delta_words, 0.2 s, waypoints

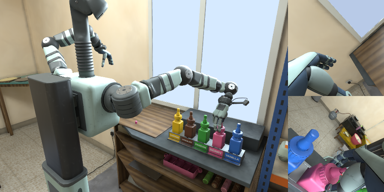R 361 447 818, -1 100 -1, -72 -1 -70, 37, tips 3 13 103, 22 62 105, 7 64 105, -8 37 46. L -254 199 1282, 0 100 0, -49 0 -87, 81, tips 13 10 103, 18 -89 104, 3 -89 105, -11 -90 102. Base. Camera 593, -1 32 95, 100 2 0

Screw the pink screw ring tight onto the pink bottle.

R right 1 up 5 ccw 5 open 9t503494500i500506500m500506500r500499502 L right 0 B500500500
